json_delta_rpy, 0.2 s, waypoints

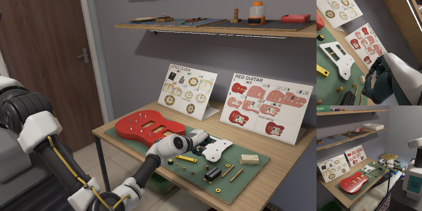R 523 -460 918, 50 -28 -82, 86 6 50, 6, tips 18 32 107, 18 61 108, 6 45 63, -10 42 57, -22 42 51. Base. Camera -243 -825 1504, 72 55 -41, 58 -81 -8

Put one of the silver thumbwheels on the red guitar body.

{"arm": {"position": {"x": -1.8, "y": -1.3, "z": -0.1}, "rotation": {"roll": 0.1, "pitch": -0.1, "yaw": 0.0}, "grip": 0.00, "thumb": {"thumb_x": 0.0, "thumb_y": 6.9, "thumb_z": -3.2}, "index": {"index_x": 1.2, "index_y": -6.8, "index_z": -3.5}, "middle": {"middle_x": 0.0, "middle_y": 0.0, "middle_z": -0.1}, "ring": {"ring_x": -0.2, "ring_y": 0.2, "ring_z": -0.1}, "little": {"little_x": 0.6, "little_y": -0.4, "little_z": 0.1}}, "base": {"forward": 3.7, "left": 5.8, "turn_left": 0.3}}
